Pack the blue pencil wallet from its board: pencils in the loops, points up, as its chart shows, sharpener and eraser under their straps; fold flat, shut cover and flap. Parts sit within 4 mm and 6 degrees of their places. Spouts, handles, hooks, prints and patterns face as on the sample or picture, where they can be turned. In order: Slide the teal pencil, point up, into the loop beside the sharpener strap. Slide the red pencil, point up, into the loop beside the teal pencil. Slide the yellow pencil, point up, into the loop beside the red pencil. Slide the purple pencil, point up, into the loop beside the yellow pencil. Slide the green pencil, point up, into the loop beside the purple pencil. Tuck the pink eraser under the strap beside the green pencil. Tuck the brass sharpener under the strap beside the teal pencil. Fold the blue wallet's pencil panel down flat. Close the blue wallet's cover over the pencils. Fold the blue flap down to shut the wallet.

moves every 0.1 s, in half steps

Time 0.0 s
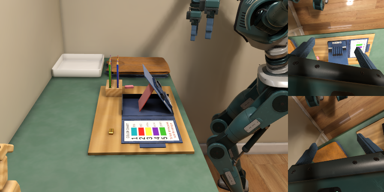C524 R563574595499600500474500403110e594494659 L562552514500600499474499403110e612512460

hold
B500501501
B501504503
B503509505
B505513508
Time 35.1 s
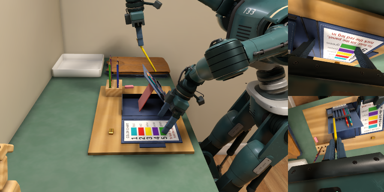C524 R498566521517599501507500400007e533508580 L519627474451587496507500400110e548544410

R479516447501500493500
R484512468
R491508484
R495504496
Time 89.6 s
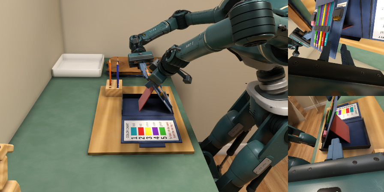C524 R505605537522546414403508479000e551558626 L507595498463567564447541426028e557522403

L497500520e487514510
R499500498 L498500513e493506504
R500502496 Le496504505
R502502487 L505498501
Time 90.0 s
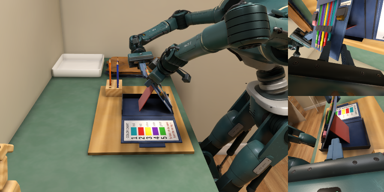C524 R505605536522546414403508479000e551558625 L507595500462567564447541426028e555524405

R503500480 L512494500499502503500
R503500473 L520490503496504509500
R502500467 L527486503493504516500
R503500464 L533484502493504520500
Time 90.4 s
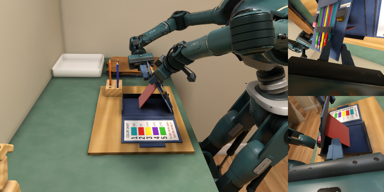C524 R505605530522546414403508479000e549558623 L511592500458566562442533425028e557527402

R503500464 L536484503493504520500
R500500468 L534486504493502520500
R500500475 L532488505494502517500
R500500484 L525492504495502512500
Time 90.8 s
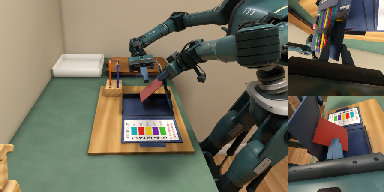C524 R505605524522546414403508479000e546559620 L519589500450563559437521425028e560532398

R502500492 L515496503498502508500
R505506497 L505498501
R511514499
R517522502
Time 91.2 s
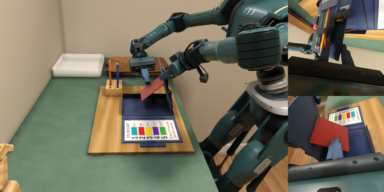C524 R507607523522546414403508479000e547560620 L520589501448562559436519425028e560534398

R520526503
R524526502
R529526502
R533522502
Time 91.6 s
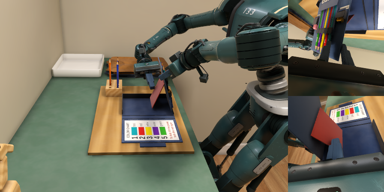C524 R512612523522546414403508479000e549562622 L520589501449562559436519425028e560533398

R536516503
R534510504e513496515
R533506502
R526502501
